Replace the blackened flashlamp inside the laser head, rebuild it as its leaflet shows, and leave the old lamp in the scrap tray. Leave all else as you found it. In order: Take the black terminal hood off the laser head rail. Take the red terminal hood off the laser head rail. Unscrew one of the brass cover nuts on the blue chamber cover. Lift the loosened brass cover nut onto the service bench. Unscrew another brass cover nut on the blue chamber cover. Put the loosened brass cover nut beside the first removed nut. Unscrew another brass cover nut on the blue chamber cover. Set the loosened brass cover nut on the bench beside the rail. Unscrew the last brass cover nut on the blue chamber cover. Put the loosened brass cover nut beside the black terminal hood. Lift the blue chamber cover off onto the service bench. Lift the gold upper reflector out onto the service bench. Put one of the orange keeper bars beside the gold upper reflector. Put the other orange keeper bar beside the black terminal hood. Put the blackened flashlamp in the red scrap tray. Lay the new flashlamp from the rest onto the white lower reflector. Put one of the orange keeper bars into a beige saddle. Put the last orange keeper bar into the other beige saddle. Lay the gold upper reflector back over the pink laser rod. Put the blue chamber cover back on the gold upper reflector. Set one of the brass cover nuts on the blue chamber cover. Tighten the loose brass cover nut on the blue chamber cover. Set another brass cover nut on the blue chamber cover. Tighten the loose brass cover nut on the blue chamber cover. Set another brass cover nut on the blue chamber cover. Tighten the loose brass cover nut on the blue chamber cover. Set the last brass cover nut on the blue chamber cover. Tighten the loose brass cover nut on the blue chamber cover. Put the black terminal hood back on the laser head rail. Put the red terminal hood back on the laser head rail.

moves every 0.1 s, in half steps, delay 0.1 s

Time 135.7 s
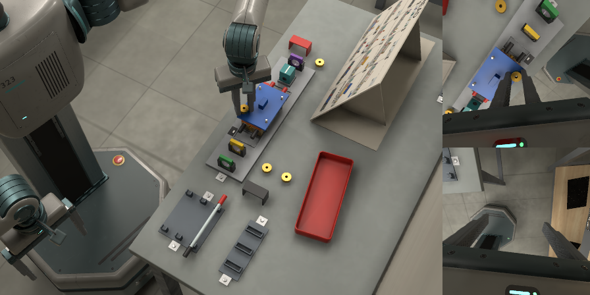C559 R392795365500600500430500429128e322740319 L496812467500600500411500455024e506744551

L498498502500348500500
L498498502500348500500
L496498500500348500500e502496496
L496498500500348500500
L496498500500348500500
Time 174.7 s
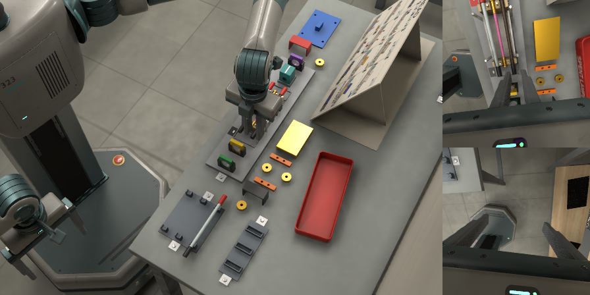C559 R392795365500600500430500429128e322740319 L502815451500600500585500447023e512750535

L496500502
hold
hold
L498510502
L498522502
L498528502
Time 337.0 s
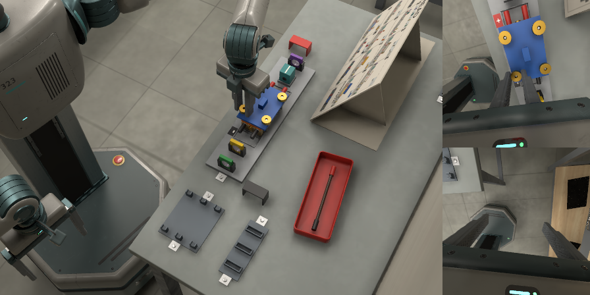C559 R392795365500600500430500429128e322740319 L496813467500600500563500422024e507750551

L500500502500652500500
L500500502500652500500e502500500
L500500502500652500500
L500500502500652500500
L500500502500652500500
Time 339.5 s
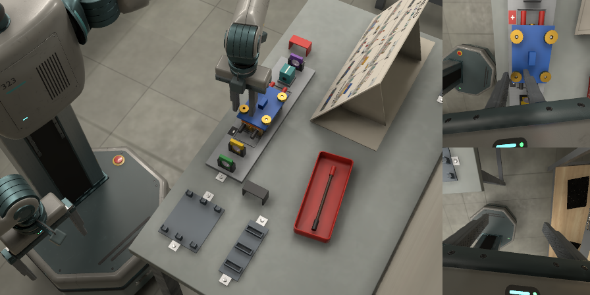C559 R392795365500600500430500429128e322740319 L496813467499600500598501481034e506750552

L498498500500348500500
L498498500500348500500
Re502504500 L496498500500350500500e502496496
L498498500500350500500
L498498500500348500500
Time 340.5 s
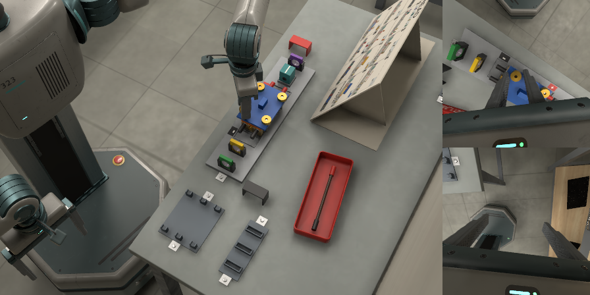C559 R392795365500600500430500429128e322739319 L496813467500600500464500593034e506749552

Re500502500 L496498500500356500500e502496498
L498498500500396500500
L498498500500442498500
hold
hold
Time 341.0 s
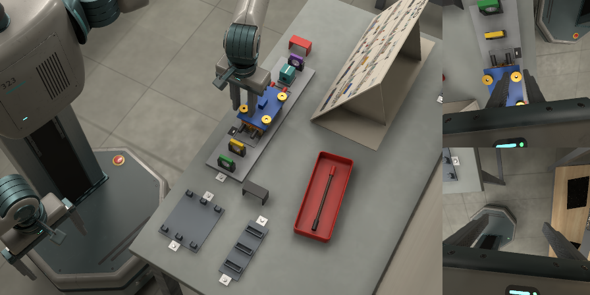C559 R392795365500600500430500429128e322739319 L496813467500600500413500550034e506749551

hold
hold
L498498502500548500479
L498498502500594500500
L498498502500634500500
L498498500500648500500
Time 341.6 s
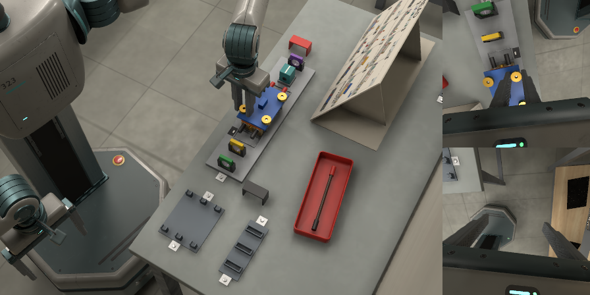C559 R392795365500600500430500429128e322739319 L496813467500600500431500573024e506749552

L498498502500652500500e500500498
L498498502500652500500
L498498502500652500500
L498498502500652500500
Re500502500 L498498502500652500500e502498494
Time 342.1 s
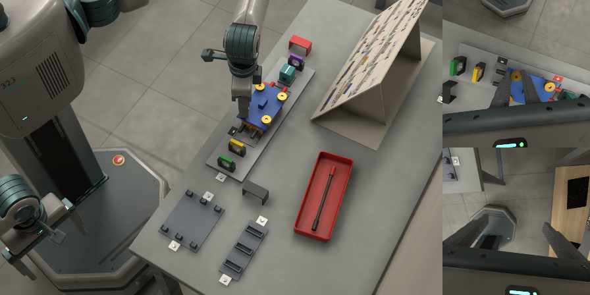C559 R392795365500600500430500429128e322739319 L496813467500600500530500595024e506750552

L498498502502652500500
L498498502502652500500
L498498502500652500500
L498498502500652500500
L498498502500652500500e500500496
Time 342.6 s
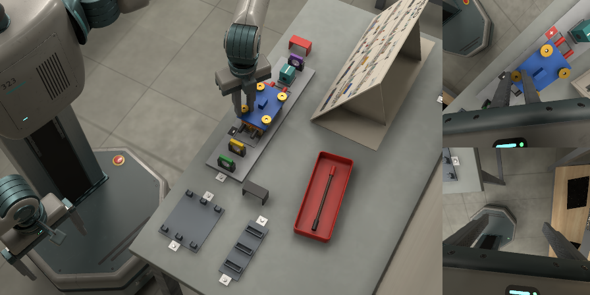C559 R392795365500600500430500429128e322739319 L496813467499600500598501520024e506750551

L498498502500652498500
L498498502500652498500
L498496502500652498500
L500496502500652498500e504500498
L500496502500652498500
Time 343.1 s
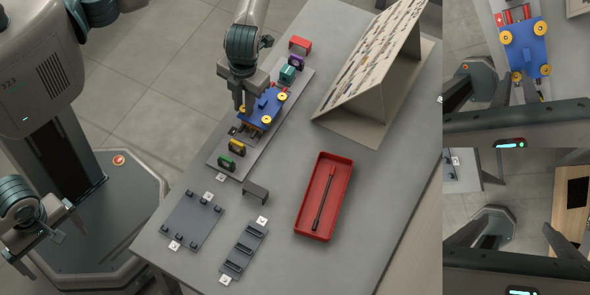C559 R392795365500600500430500429128e322739319 L496813467500600500565501424024e507750551

L500496502500652498500
L500496502500652498500
L500496502500652498500e502498500
L500496502500652500500
L500496502498652500500
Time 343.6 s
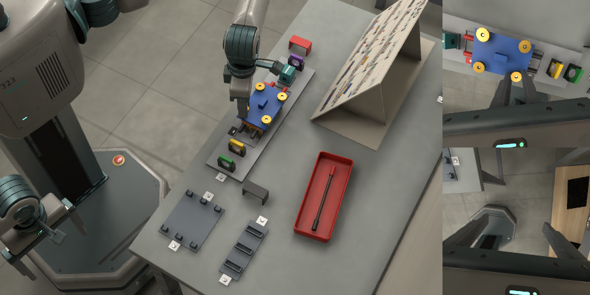C559 R392795365500600500430500429128e322739319 L496813467500600501464500407024e507750551

L500496502498652500500
L500496502498652500500e500500502
L500496502500648500500
L498496500500584500500
L498496500500492500510
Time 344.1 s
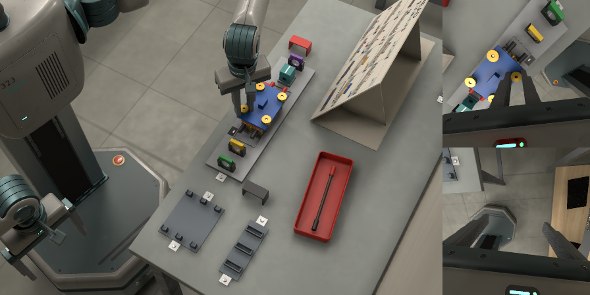C559 R392795365500600500430500429128e322739319 L496813467500600500401500485024e506751552

L498496500500408500500
Re502504500 L498496500500366500500e502496498
L498498500500352500500
L498498500500350500500
L498498502500348500500
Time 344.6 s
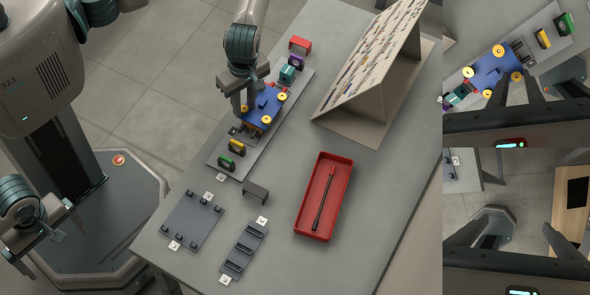C559 R392795365500600500430500429128e322739319 L496813467500600500430500429034e507750551

L498498502500348500500e504498496
L498498502500348500500
L498498500500348500500
L498498500500348500500
L498498500500348500500e504498496
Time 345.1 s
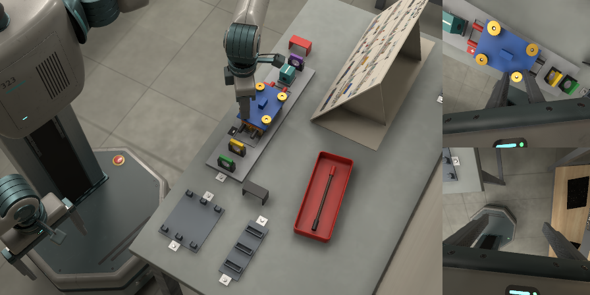C559 R392795365500600500430500429128e322739319 L496813467500600500528500404034e506750552

L498498500502348500500
L498498500502348500500
L498498502500348500500
Re502504500 L498498500500348500500e500496498
L498498502500348500500
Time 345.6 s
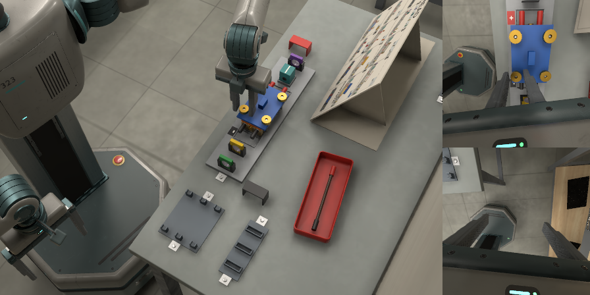C559 R392795365500600500430500429128e322739319 L496813467500600500598500479034e506750551

L496498500500348500500
L498498500500348500500
L498498500500348500500
Re502504500 L498498500500348500500e502496498
L498498500500348500500
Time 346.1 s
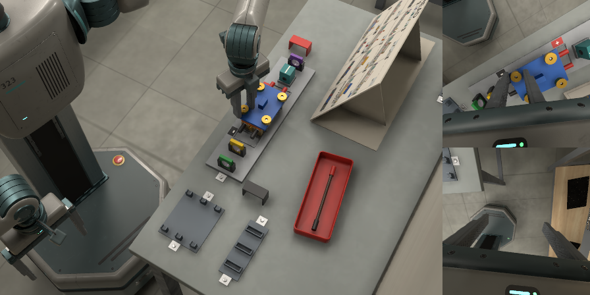C559 R392795365500600500430500429128e322739319 L496813467500600500566500575034e506750551

L498498500500348500500
L498498502500348500500
L498498502500348500500
L498498502500348500500e500498498
L498498500500348500500
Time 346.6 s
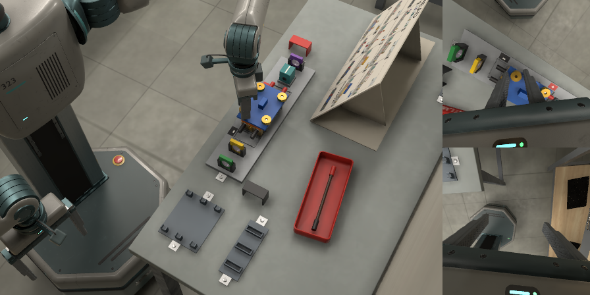C559 R392795365500600500430500429128e322740319 L496813467500600500465500594034e506750552

L498498500500392500500
L498498500500480500500
L496498500500568500479
L496498500500626500500e500498498
L498498500498646500500
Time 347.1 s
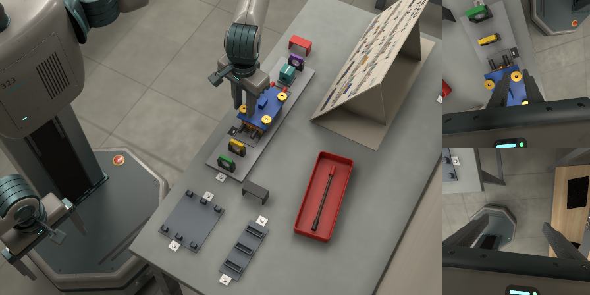C559 R392795365500600500430500429128e322739319 L496813467500600500431500572024e506750551

L496498500498652500500
L496498502500652500500
Re500502500 L496498502500652500500e502500496
L496498502500652500500
L496498502500652500500
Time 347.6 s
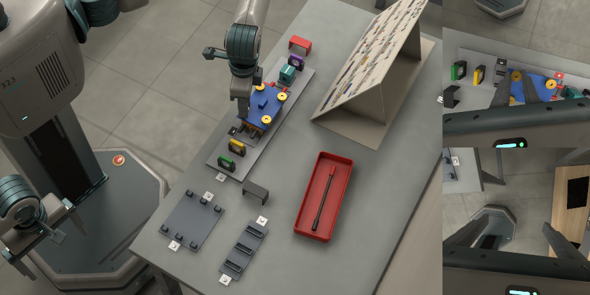C559 R392795365500600500430500429128e322739319 L496813467500600500538500593024e507749551

L496498502500652500500
L496498502500652500500e500502498
L498498504500652500500
L498498504500652500500
L498498504500652500500e498500498
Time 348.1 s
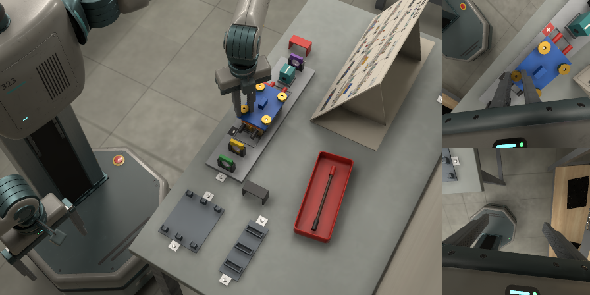C559 R392795365500600500430500429128e322739319 L496813467500600500599500512024e507750551

L498500504500652500500
L498500504500652500500
L500500504500652500500
L500500504500652500500e502498498
L500500504500652500500
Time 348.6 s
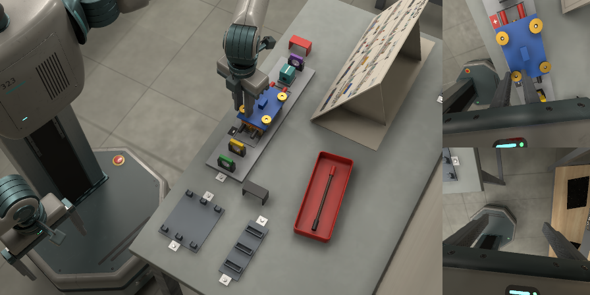C559 R392795365500600500430500429128e322739319 L496813467500600500558500418024e507750551

L500500502500652498500
L500500502500652498500
L500500502500652498500
L500500502500652500500e502500500
L500500502500652500500
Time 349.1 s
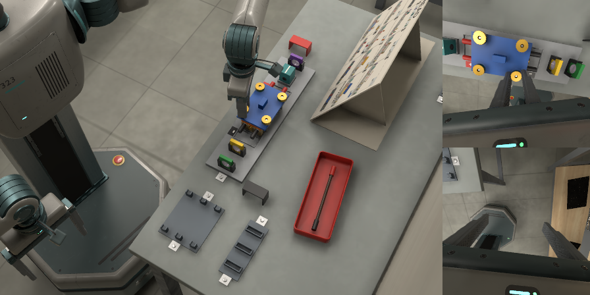C559 R392795365500600500430500429128e322739319 L496813467500600500457500410024e506751551

L500500502500654500500
L498500502500654500500
L498498502500644500500
L498498502500602500500e502498500
hold
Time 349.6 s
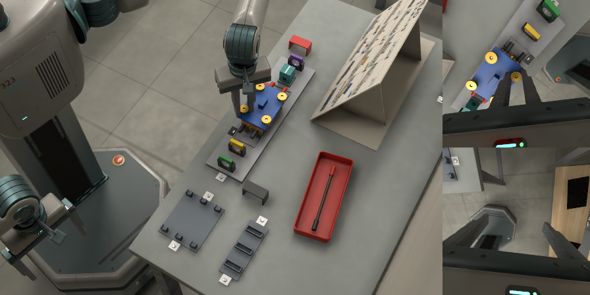C559 R392795365500600500430500429128e322739319 L496813467500600500400500491024e506751552

hold
hold
L498498500
L498498500500502500511
hold
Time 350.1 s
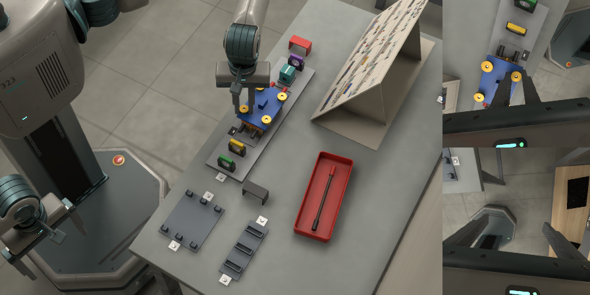C559 R392795365500600500430500429128e322739319 L496813467500600500400500506024e506750552

hold
L498488500
L498472500
L498462500500498498500
L498460498500496498500
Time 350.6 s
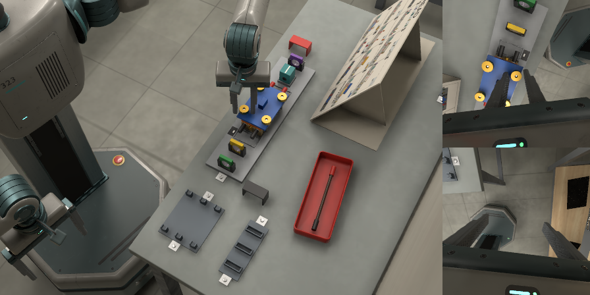C559 R392795365500600500430500429128e322739319 L496811467500600500400500507035e507749551

L501468482500472500500
L502480460500438500500
Re502504500 L506492428500402500500e525492422
L508496401500380500500e532492394
Re502508500 L509498383500368500540e533490378
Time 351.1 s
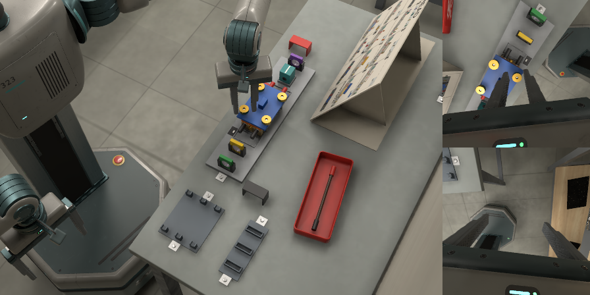C559 R392795365500600500430500429128e322739319 L497807460500600500404500471035e510748541

L510496371500362498540e528492370
L510500367500358498540e522494364
L510498363500354498500e513490357
L510498361498350498500
L510502365498348498500
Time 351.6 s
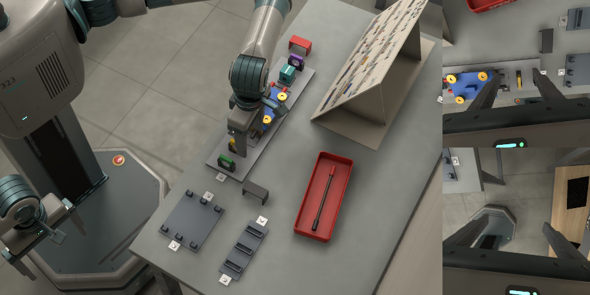C559 R392795365500600500430500429128e322740319 L500806434500600501471501404076e514746514

L511508379498348498500
L506530407500350498500e492508406
L504546440500360498500
L502546470498386498500
L501534488498420498500
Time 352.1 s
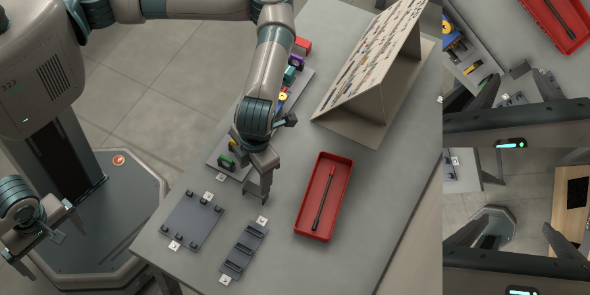C559 R392795364500600500430500429128e322740319 L501812413500600501567501426076e513747496

L500518500498456500500
hold
L498502502
hold
hold
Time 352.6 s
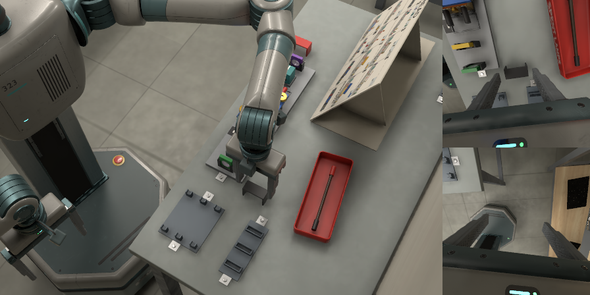C559 R392795365500600500430500429128e322740319 L501815412500600500585501447076e513749496

L500508502e502500498
L500520502500498498500
L498534502
L498542502
L498538502
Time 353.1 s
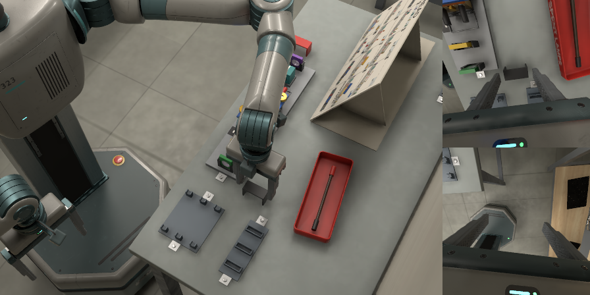C559 R392795365500600500430500429128e322739319 L501819412500600501585500447076e513750496

L500526502
L498514502
hold
hold
hold
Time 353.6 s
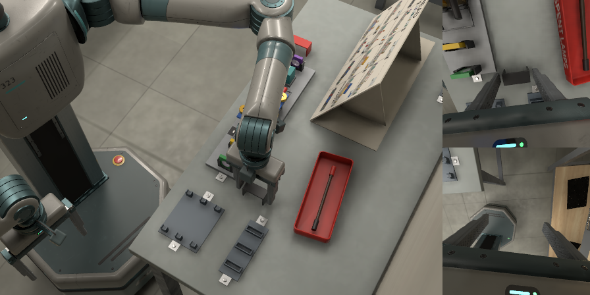C559 R392795365500600500430500429128e322739319 L501823412500600501585500448076e513752496

L500498500498500500474
hold
hold
L498498502500500500500
L498488504
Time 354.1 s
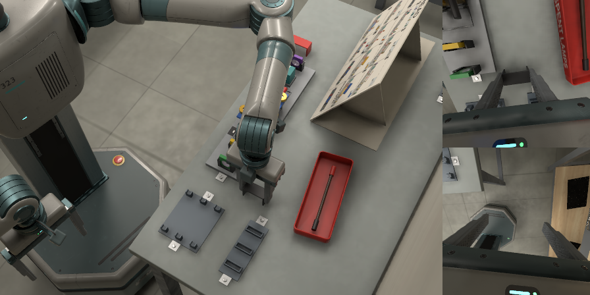C559 R392795365500600500430500429128e322739319 L502823412500600500585500448059e513753496

L498474504
L497446516
L494418536
L492406569e506454560
L490414597e503456584
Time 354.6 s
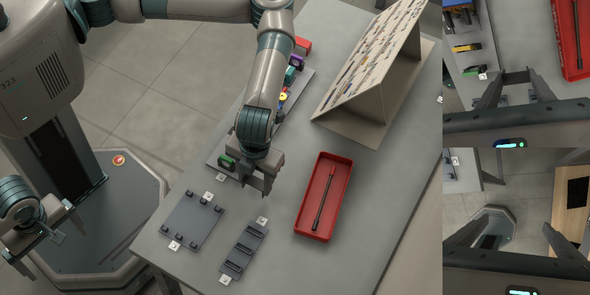C559 R392795364500600500430500429128e322739319 L501813416501600500585499447059e514747501

L487440621e503472610
L486468635502502502500e497488618
L484486637
L484498633
L487504615
